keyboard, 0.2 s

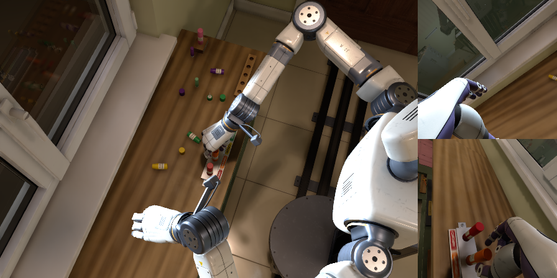R 30 1298 524, -2 100 0, -86 -2 -51, 21, tips 15 22 124, 15 72 126, 7 44 68, -10 41 60, -22 40 55. L -97 972 204, 0 100 0, 94 0 -33, 96, tips 15 12 123, 21 -106 124, 4 -106 125, -13 -107 122, -28 -104 102. Base. Camera 2144, 1 92 40, 100 -1 0

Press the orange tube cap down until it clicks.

R> d6 f2 s2 k5 e2 l3 z6 thumb 0 -2 0 index 1 2 0 middle -1 1 3 ring 0 -1 1 little 0 0 1
